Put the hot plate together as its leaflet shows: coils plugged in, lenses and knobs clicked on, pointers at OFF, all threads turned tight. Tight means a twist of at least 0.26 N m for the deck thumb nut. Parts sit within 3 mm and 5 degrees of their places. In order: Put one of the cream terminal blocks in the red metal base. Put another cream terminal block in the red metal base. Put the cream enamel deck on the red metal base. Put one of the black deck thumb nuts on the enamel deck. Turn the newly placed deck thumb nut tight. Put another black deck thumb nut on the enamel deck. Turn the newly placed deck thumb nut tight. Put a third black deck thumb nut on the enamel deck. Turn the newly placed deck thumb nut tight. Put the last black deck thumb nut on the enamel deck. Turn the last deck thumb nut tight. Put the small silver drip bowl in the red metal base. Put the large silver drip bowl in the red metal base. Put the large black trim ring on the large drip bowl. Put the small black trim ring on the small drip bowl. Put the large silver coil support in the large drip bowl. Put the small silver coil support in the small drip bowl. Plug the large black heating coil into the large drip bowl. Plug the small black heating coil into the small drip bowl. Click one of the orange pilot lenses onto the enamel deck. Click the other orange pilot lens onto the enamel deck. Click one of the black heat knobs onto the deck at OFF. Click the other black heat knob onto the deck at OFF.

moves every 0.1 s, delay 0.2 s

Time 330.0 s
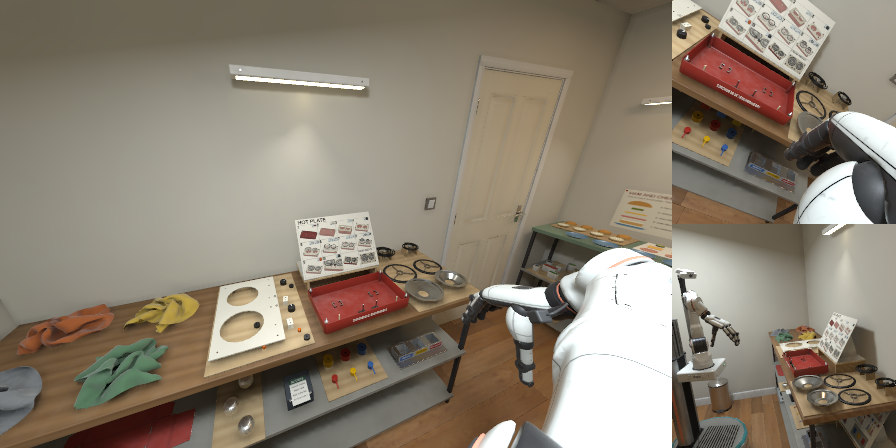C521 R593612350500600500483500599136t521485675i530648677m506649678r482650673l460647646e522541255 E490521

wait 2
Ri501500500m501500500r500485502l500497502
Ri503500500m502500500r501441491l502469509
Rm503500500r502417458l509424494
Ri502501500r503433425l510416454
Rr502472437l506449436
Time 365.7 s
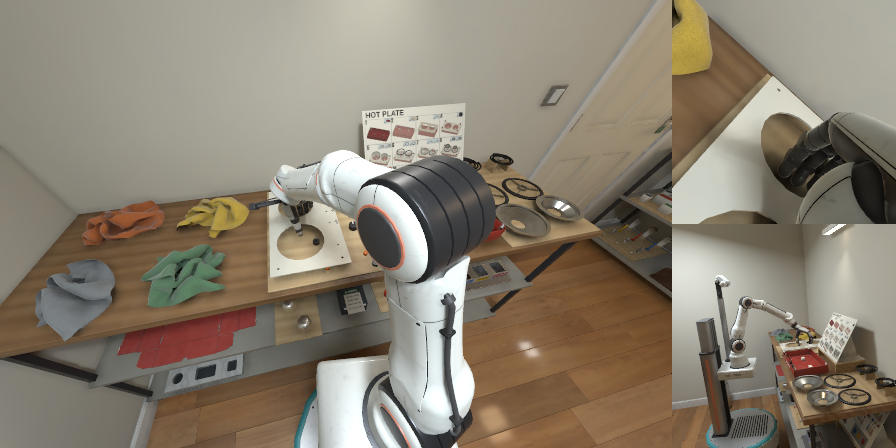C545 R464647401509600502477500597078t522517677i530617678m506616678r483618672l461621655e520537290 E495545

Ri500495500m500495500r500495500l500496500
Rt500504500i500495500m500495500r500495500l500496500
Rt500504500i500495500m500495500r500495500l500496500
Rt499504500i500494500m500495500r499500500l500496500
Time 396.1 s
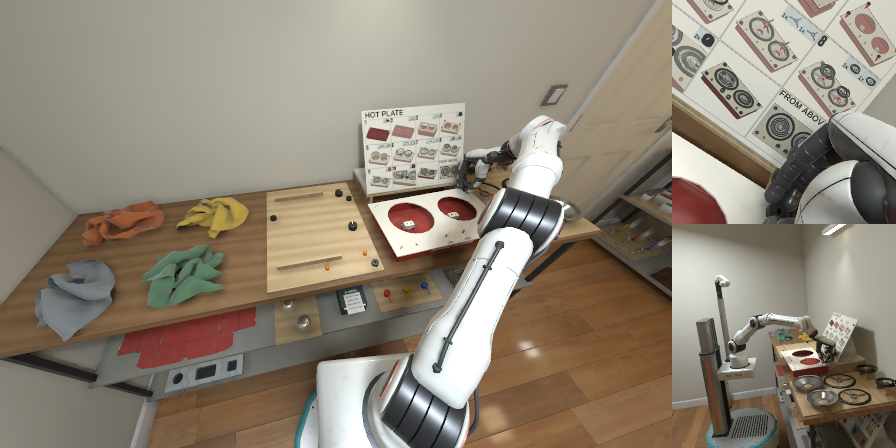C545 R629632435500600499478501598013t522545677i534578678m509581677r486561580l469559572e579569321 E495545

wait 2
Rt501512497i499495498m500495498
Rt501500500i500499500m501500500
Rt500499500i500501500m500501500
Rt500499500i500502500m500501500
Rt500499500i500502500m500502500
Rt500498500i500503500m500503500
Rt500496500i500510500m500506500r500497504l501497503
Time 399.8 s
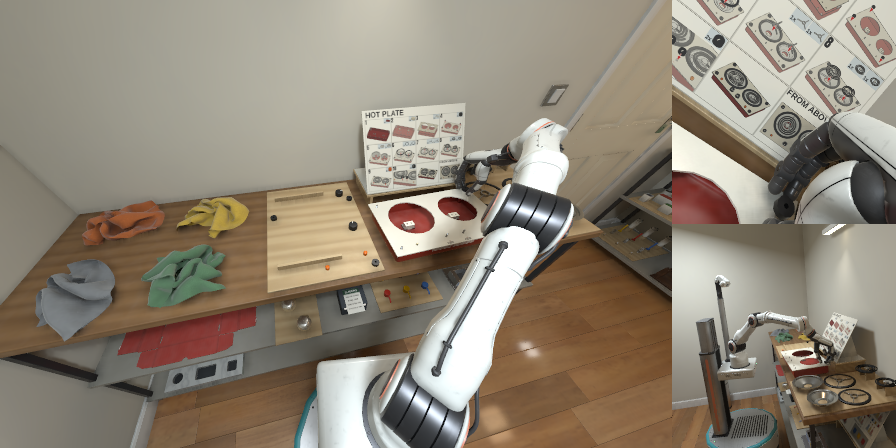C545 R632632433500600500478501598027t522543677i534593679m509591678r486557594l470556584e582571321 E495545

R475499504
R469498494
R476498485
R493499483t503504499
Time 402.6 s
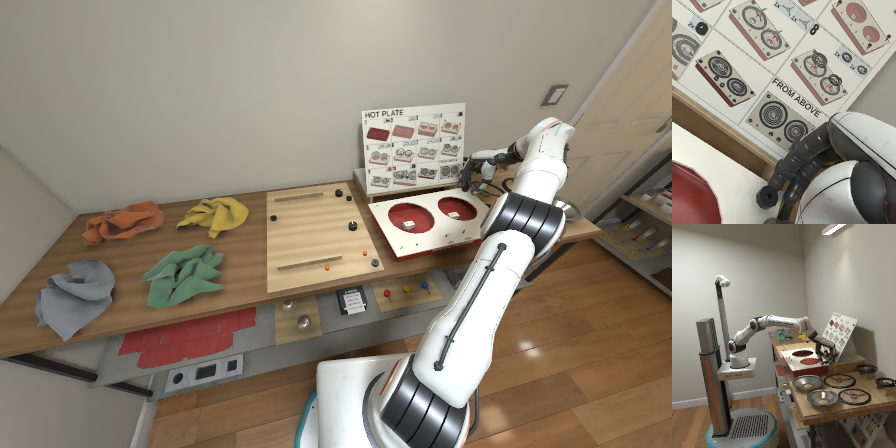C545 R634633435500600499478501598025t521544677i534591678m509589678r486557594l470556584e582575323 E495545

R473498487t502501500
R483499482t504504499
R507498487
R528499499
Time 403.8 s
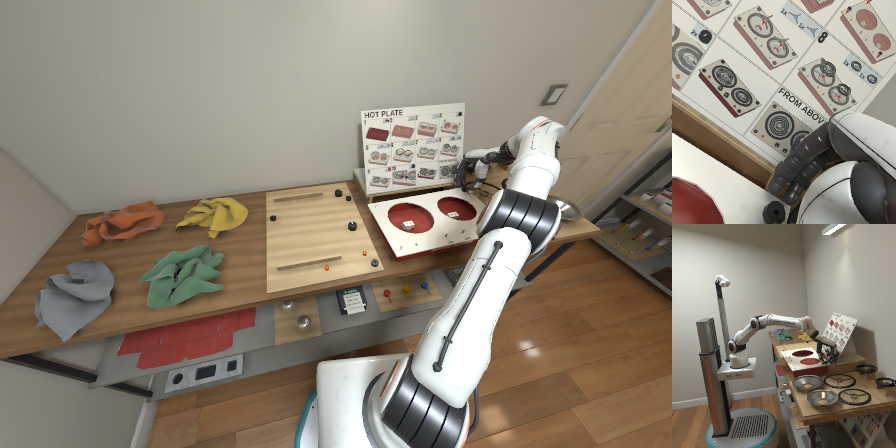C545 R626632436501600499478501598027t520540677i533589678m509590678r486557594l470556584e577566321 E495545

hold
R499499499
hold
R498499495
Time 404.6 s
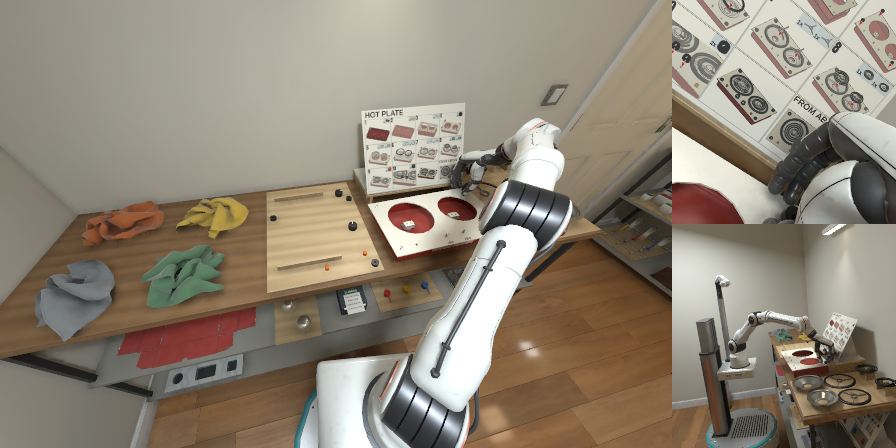C545 R625632432501600500478500598026t522544677i533590678m509594679r486557594l470556584e576562317 E495545

R526501510m499493498
R506500513
R483499509i499495499m500499500
R469498499i500499500m500501500
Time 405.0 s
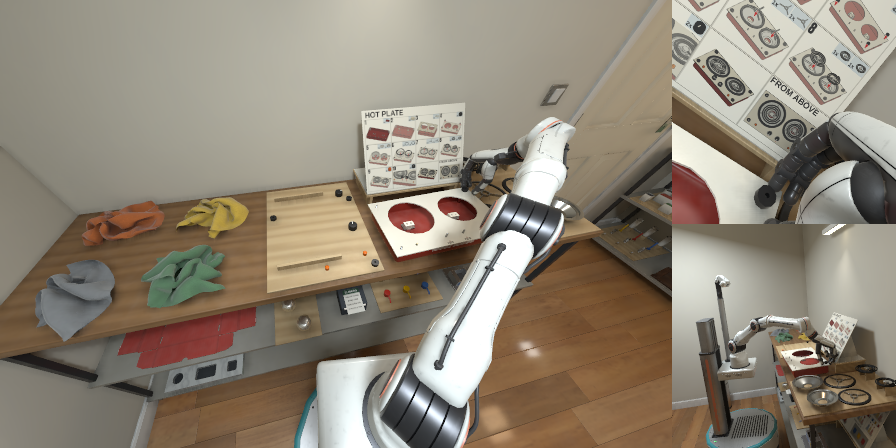C545 R634632436500600499478501598025t521543677i534590678m509589677r486557594l470556584e583575323 E495545

R472498488
R482498482t504504499
R505498487t502502500
R526498498
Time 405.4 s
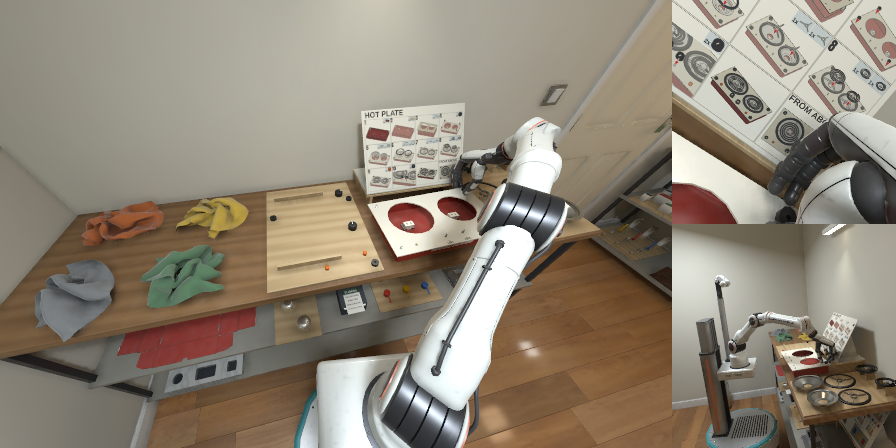C545 R624632432501600500478501598025t521543676i534589678m509590678r486557594l470556584e576562318 E495545

R536500506
R522501510m500494499
R501500512m500498500
R480499507i499497499m501500500
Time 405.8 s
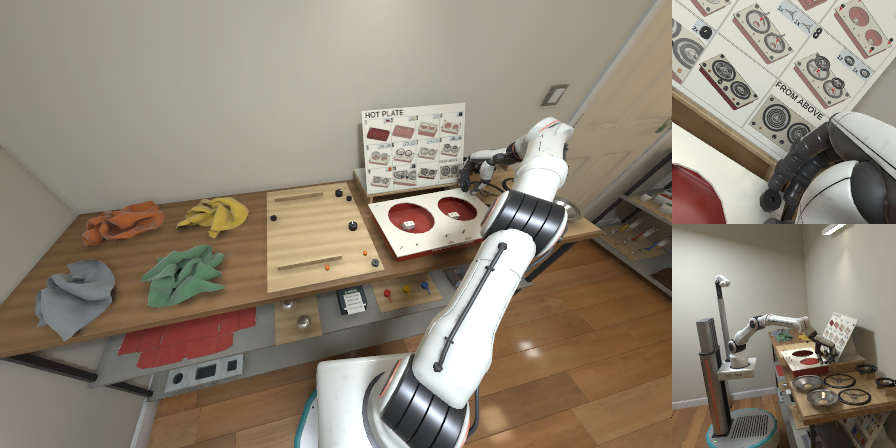C545 R634632434500600499478501598026t522543677i534592678m509590678r486557594l470556584e582573322 E495545

R468498497m500501500
R474498487
R486498482
R510499488
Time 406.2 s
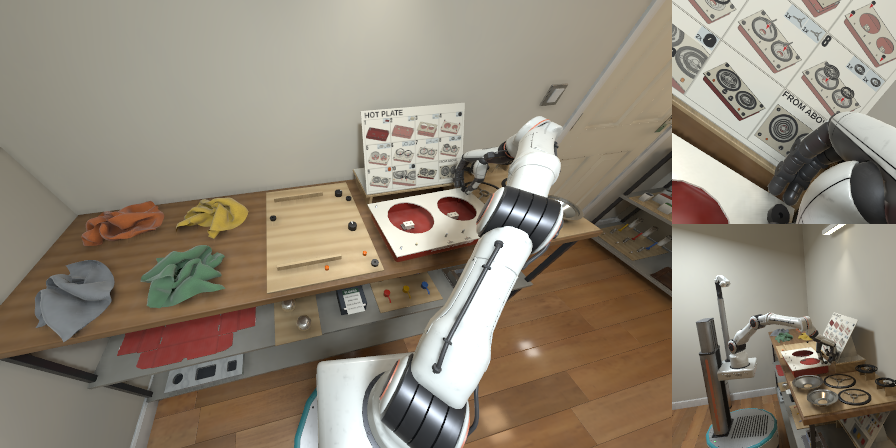C545 R626632435500600499478501598027t520541677i533589678m509590678r486557594l470556584e578568321 E495545

R529499500
R536501507i501501501
R518500511m500494499
R497500512i499496499m500499500
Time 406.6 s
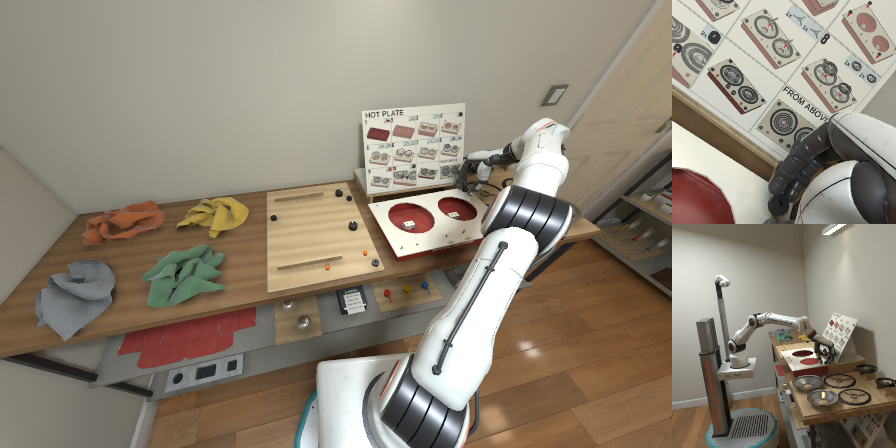C545 R633632434500600500478501598027t522543677i534593679m509591678r486557594l470556584e582571321 E495545

R476498505
R469498495
R475498485
R490499482t503504499
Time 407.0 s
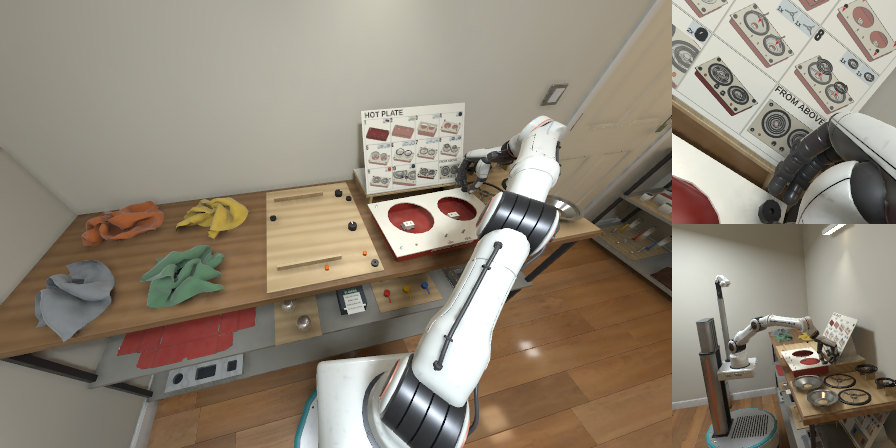C545 R627632436501600499478501598028t519540677i533589678m509589678r486557594l470556584e578568321 E495545

R514498490
R532499502
R533501508t500499500m499494498
R513501511
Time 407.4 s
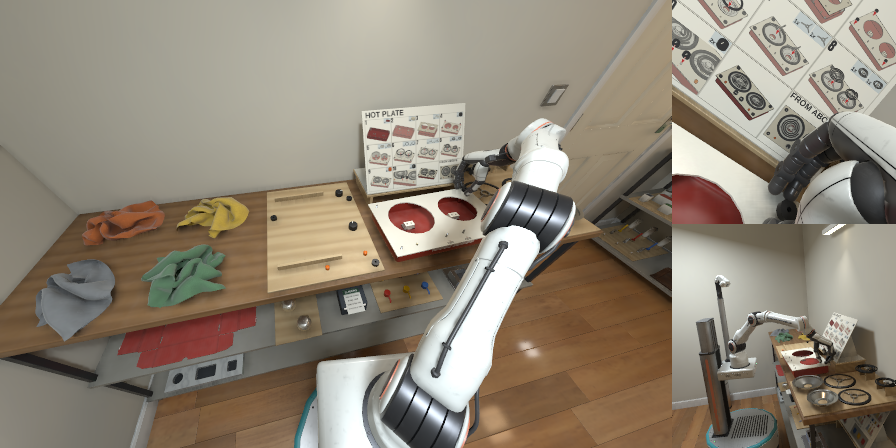C545 R629632432501600500478500598027t522544676i533589678m509595680r486557594l470556584e577563318 E495545

R492499511
R474498503m500501500
R470498492
R478498484t503503500
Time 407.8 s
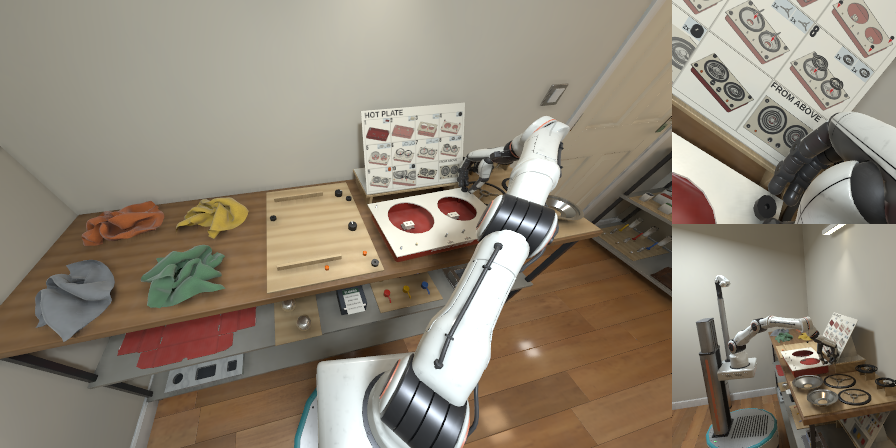C545 R630633436501600499478501598028t519540677i533590678m509589678r486557594l470556584e580571322 E495545

R495499484t502503500
R519499493t500501500
R535499503m500497499
R530500508
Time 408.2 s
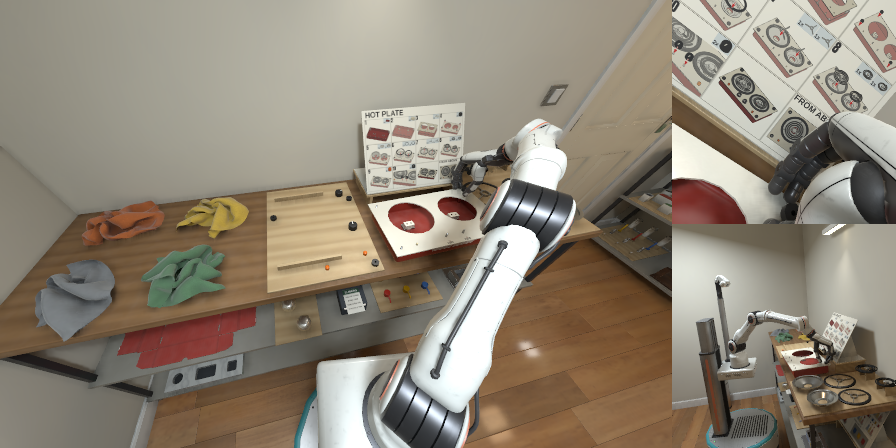C545 R627632432501600500478500598027t522543677i533589678m509595679r486557594l470556584e577564318 E495545

R510500512
R488499510i499495499
R471499501i500499500
R471498490
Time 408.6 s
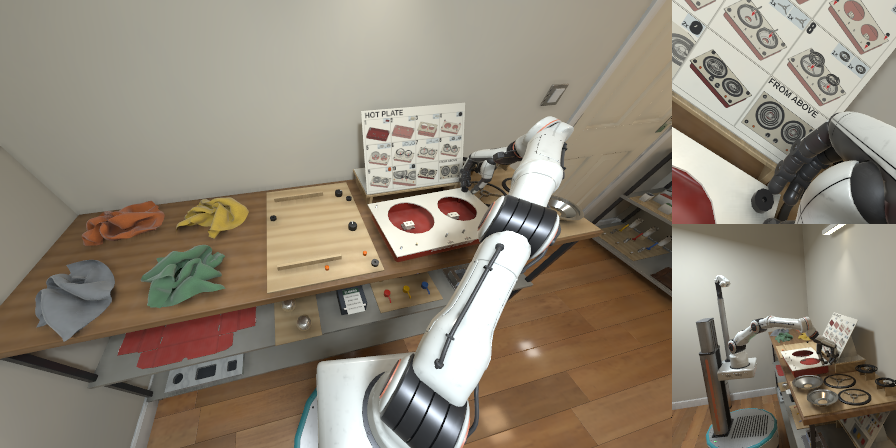C545 R632633437500600499478501598025t521543677i533589678m509589678r486557594l470556584e581574323 E495545

R480498483
R500498485t502502500
R522498495
R536499505m500497499
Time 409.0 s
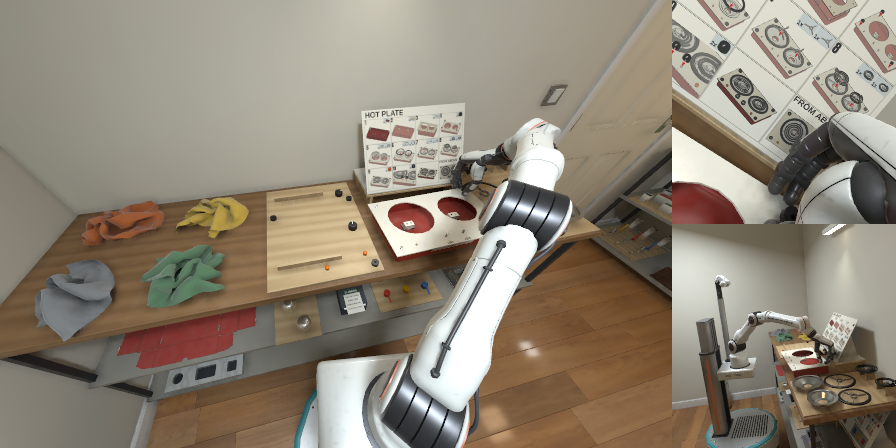C545 R625632432501600500478500598027t521543677i533589678m509593679r486557594l470556584e576562317 E495545

R527501509m500494498
R507501512m500498500
R484499509
R469498500m500501501
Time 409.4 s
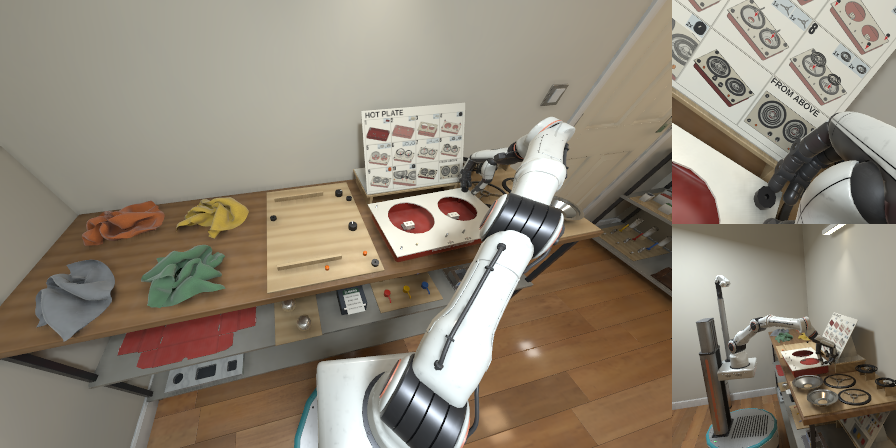C545 R634632436500600499478501598025t521543677i534590678m509589678r486557594l470556584e583575323 E495545

R471498488m500501500
R482498482
R505498486
R527499498
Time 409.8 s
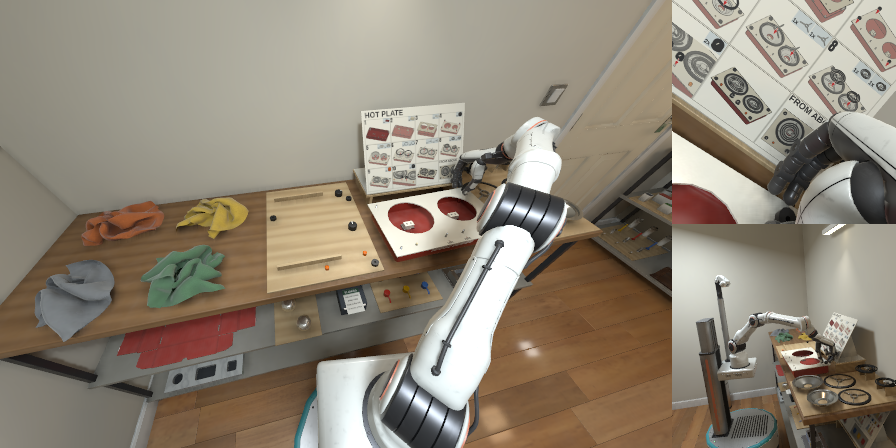C545 R624632433501600500478501598026t521543677i534589678m509590678r486557594l470556584e575562318 E495545

R537500506m499496499
R523501510
R502500512
R480499507
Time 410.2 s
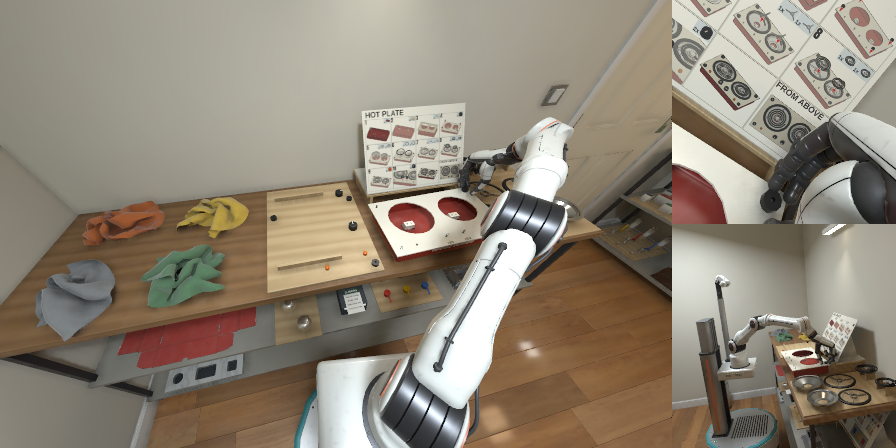C545 R634632434500600499478501598026t522543677i534592678m509589678r486557594l470556584e582573322 E495545

R469498497m500501500
R474498487
R485498482t505504499
R510498488t501501500
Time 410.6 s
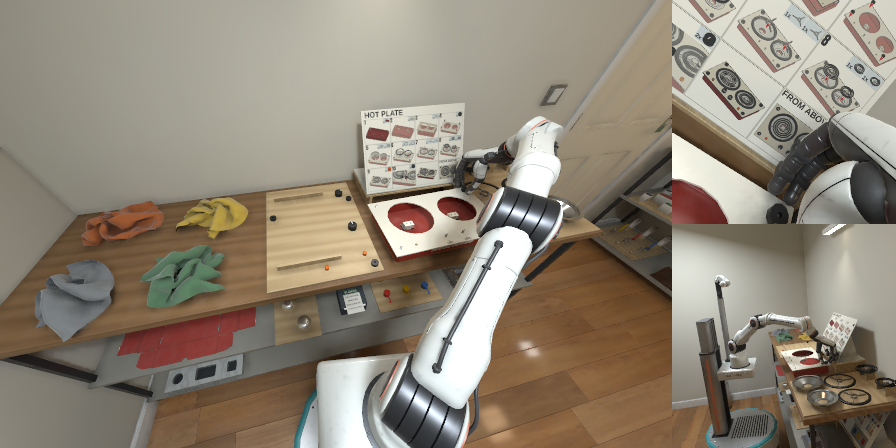C545 R625632434501600499478501598026t521542677i534589678m509590678r486557594l470556584e576565319 E495545

R529499500
R537501505m500495498
R524500502m500495499
R511499499m500499500
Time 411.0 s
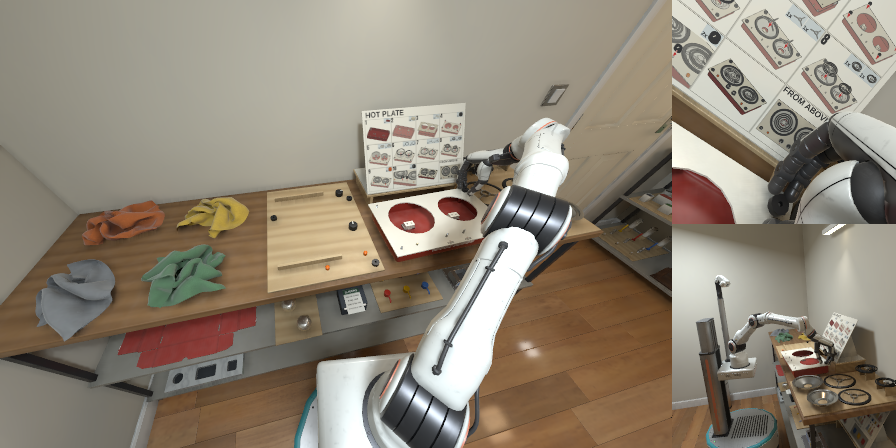C545 R631632433500600500478501598028t522543677i534592679m509592678r486557594l470556584e579566319 E495545

Ri499494498
Ri499493498
R499499500i499492498
R495499506i499491499
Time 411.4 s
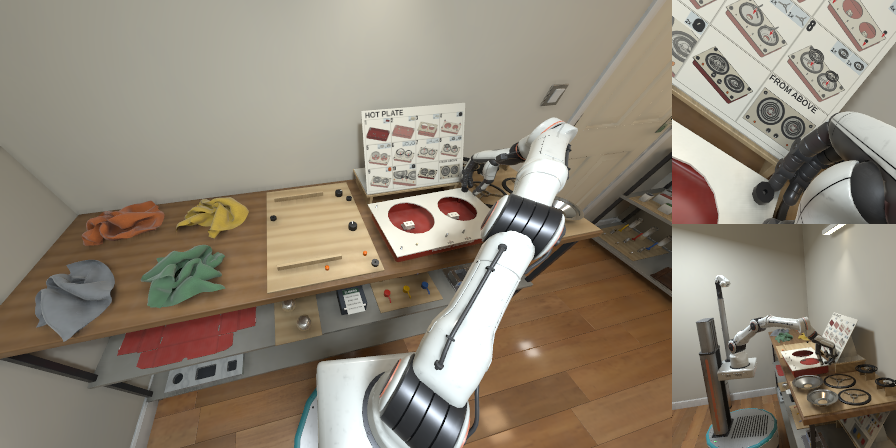C545 R635632433500600499478501598027t522543677i534594679m509589678r486557594l470556584e583573322 E495545

R488498510i498492499
R475498505i499495499
R471499496i500501500
R487499492i501504500
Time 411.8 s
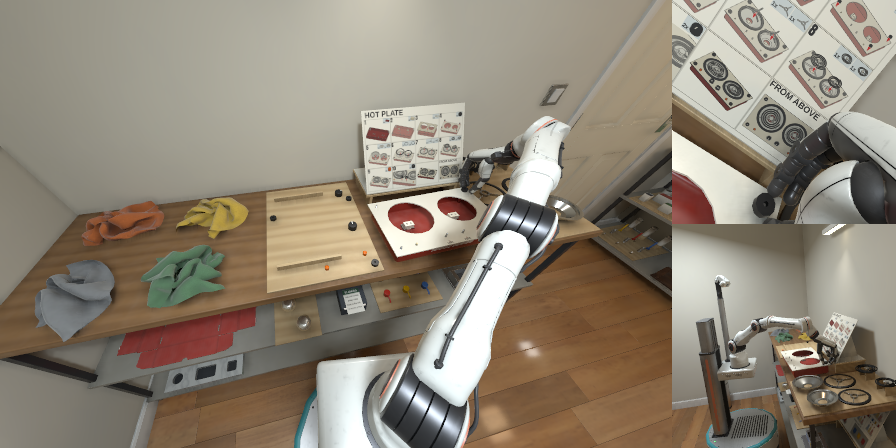C545 R630632436501600499478501598025t518541677i533585677m509589678r486557594l470556584e580571322 E495545

R506500493t503505499i501499501m500497500
R511500495m500495500
Rt500501500i500496500m500495500
R500499499i500494500m500500499
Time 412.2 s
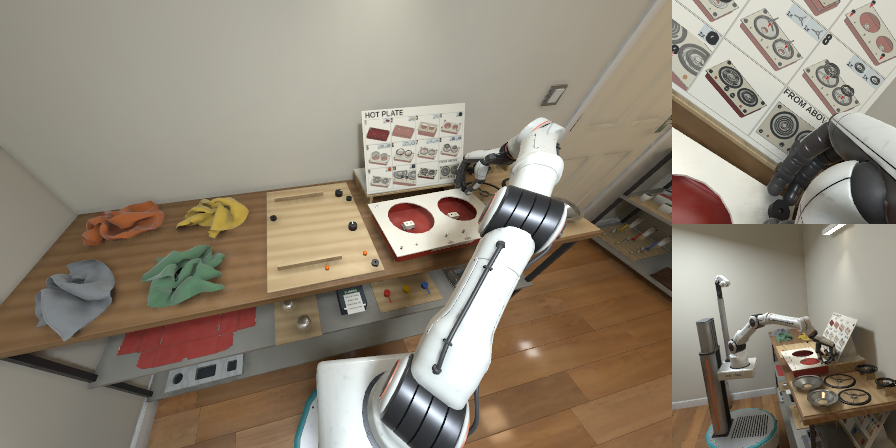C545 R629633434501600500478501598021t522544677i534586678m509587678r486557594l470556584e579568320 E495545

Ri500494500
Rt500502499i500499499m500498499
Rt501518495i498493496m500490497r499500497l500500498
Rt503531489i496485494m499484494r500500496l500500496
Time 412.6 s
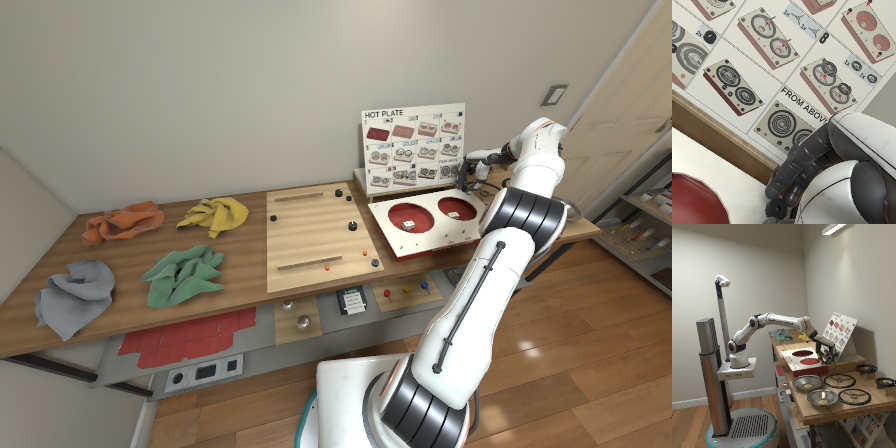C545 R629632434501600500478501598019t522545677i535583679m509587677r486557594l470556584e579568320 E495545

Rt504538484i496480492m499481491r500500496
Rr500500496l501501496
R499499498500502500500m499481492r500500496l501501497
R499499499500512500500t503536485r500501496l501501497
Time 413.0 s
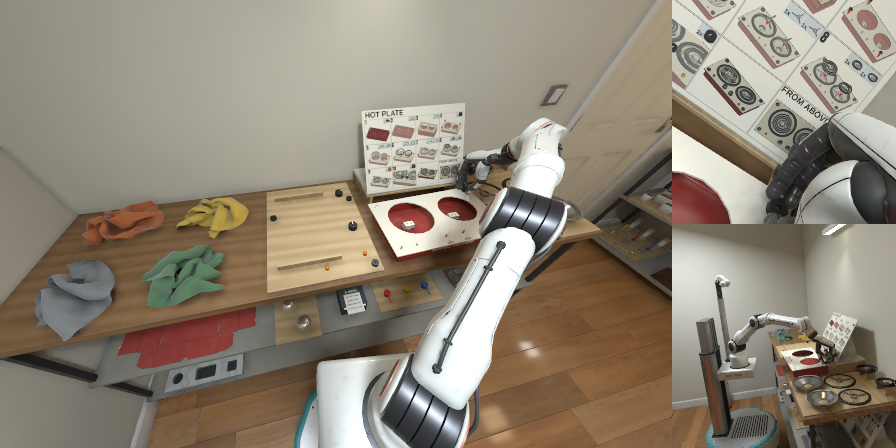C545 R630633434501600500478501598013t523549676i534582678m509584677r486557589l470556580e579568320 E495545

R499499499500521499500m498481491r500501496l500501497
R499499499500524499500
R499498499500525499500m499481491r499501496l500501497
R500498499500525499500
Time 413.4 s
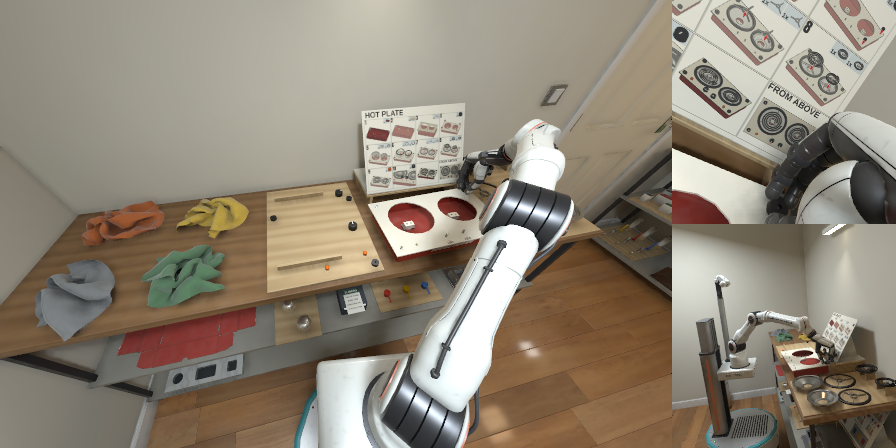C545 R629633434500600500504501600011t519549675i535581677m508584677r486558584l470558576e574560317 E495545

R500498499500525499500t509532488i496485494m500482492r500501497l500501497
R500498499500525499500t509528490i496487495m499484493r500502498
R500499499499525499500t510526491i496488496
R500499499499525499500t510524491i497489496m499485493r499502499
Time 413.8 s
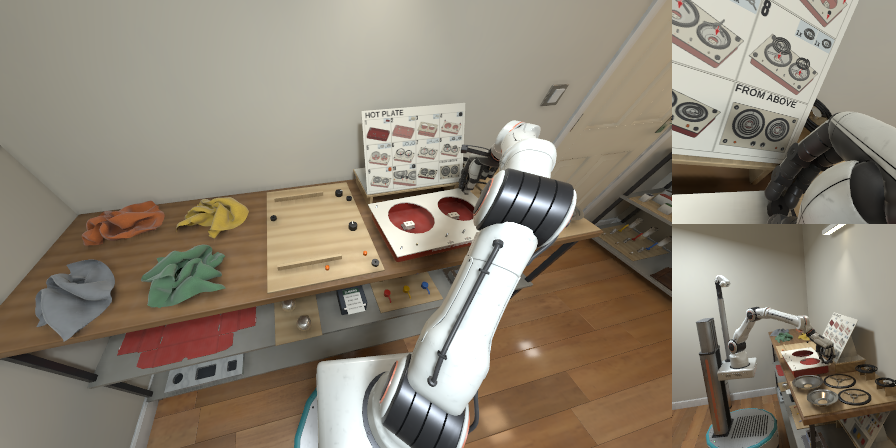C545 R629633434499600500541500591012t517549675i535580677m509585678r486559580l469559572e567554314 E495545

R500499499499526499500t510526491i497488495m499484493
R500499499499526499500t511531488i496486494m499482491
R500498499499525499500t513534486i496485493m499480490
R501498498499526498500t514536485i496484493m499479489
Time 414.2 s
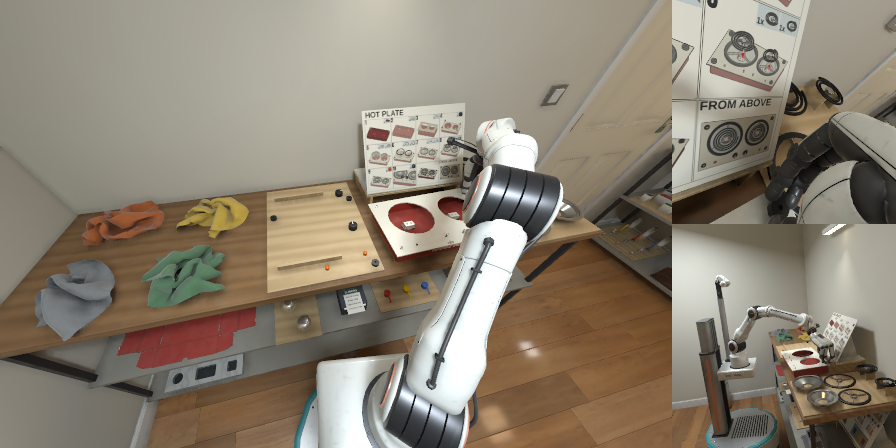C545 R629632435499600500572500569011t516549675i534579677m508585678r486561579l469559572e563554316 E495545

R501498498499524498500m499479490
R501498498499514499500t516536485
hold
Rt519536485
